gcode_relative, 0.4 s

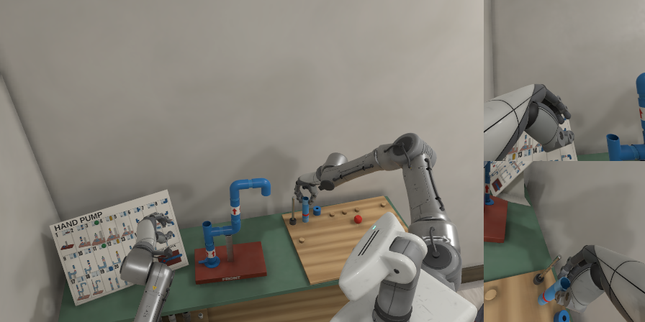R 749 -455 125, 0 0 -100, 96 27 0, 19, tips 16 33 134, 26 68 135, 7 68 135, -11 43 69. L 794 119 303, 33 -69 -65, -81 15 -57, 22, tips 15 -32 134, 25 -70 136, 6 -69 135, -11 -44 71. Base. Camera -209 504 1300, 67 -46 -58, -60 -80 -6

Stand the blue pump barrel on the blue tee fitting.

T1 G91 G1 X-0.2 Y0.3 Z30.1 A0.2 B0.2 C0.0 S3.8
T1 M100 (thumb) -0.5 0.0 -0.2
T1 M100 (index) -0.5 -1.2 -0.2
T1 M100 (middle) 0.1 -1.0 -0.6
T1 M100 (ring) 0.0 0.1 -4.2
T2 G91 G1 X0.0 Y0.0 Z0.0 A0.0 B0.0 C0.0 S21.6
